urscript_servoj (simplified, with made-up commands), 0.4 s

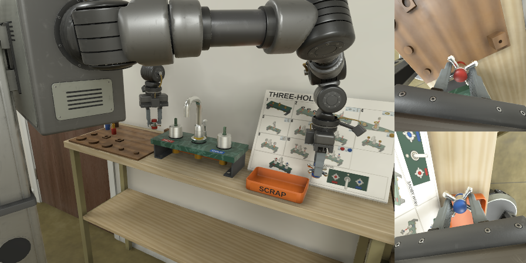R joints 97 37 -124 71 -63 15 5, 599 -412 82, 0 0 -100, -86 -51 0, 33. L joints 102 30 -123 116 -61 -1 62, 456 228 95, -1 0 -100, 93 -36 -1, 33. Torso joints 760. Base. Camera -148 -742 434, 62 72 -31, 76 -65 1
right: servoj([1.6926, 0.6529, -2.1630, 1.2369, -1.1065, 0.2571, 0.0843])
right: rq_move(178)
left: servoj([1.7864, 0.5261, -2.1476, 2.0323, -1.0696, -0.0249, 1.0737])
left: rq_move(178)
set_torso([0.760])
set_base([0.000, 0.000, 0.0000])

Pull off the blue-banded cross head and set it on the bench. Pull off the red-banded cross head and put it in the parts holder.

right: servoj([1.5545, 0.6199, -2.2241, 0.8175, -1.0430, 0.4207, -0.0456])
right: rq_move(201)
left: servoj([1.6681, 0.5752, -2.1875, 1.9699, -1.0126, -0.1330, 0.9769])
left: rq_move(255)
set_base([0.000, 0.000, 0.0006])
